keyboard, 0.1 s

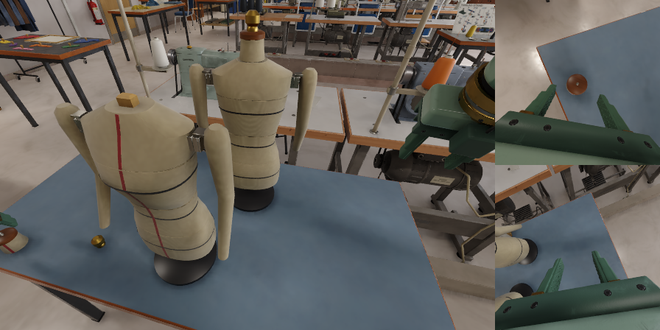R 290 220 273, 16 91 38, 92 1 -40, 54. L -612 459 281, -32 86 39, 77 -1 64, 78. Base. Head -2 41. Camera 558, 0 66 75, 100 0 0

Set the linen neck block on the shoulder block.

L> a2 f5 w2
